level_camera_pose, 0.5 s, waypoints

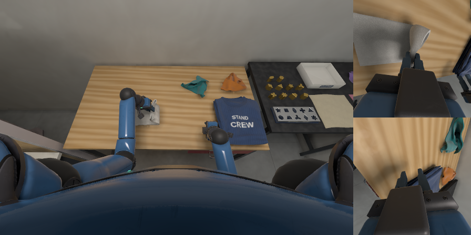R 182 748 321, -1 82 58, -1 -58 82, 31. L -161 756 444, 37 91 17, 93 -37 -2, 13. Base. Head 0 63. Camera 1663, 0 89 46, 100 0 0
R546687330499582558499442582031 L460689361537591517593463498013 B500500500 E500500

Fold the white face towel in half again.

L448690361548586515588452497007
